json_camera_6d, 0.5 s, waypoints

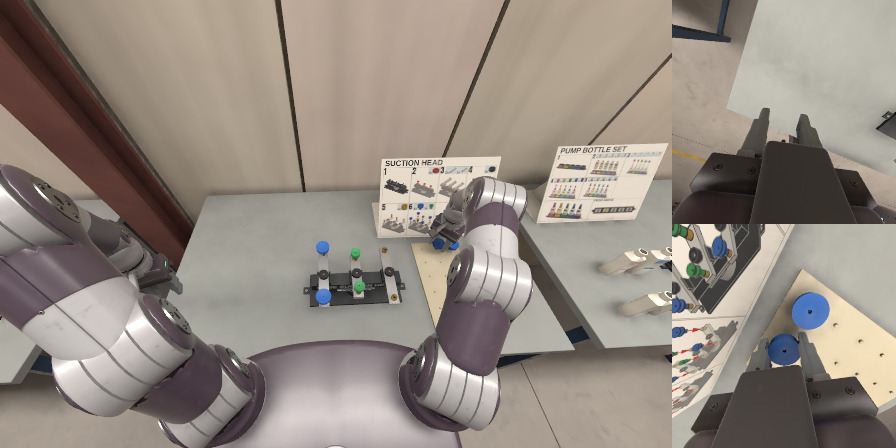R 375 74 894, 0 63 78, 70 55 -45, 40. L -430 171 625, 0 63 78, 94 -27 21, 40. Base. Camera 784, 0 -63 -78
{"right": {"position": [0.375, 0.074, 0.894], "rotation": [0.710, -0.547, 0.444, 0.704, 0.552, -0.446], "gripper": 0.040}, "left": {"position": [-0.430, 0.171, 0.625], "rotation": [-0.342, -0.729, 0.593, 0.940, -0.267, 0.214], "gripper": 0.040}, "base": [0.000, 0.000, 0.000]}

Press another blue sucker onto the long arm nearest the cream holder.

{"right": {"position": [0.304, 0.052, 0.829], "rotation": [0.710, -0.546, 0.445, 0.704, 0.552, -0.446], "gripper": 0.030}, "left": {"position": [-0.431, 0.172, 0.625], "rotation": [-0.342, -0.728, 0.594, 0.940, -0.267, 0.213], "gripper": 0.040}, "base": [0.000, 0.000, 0.000]}
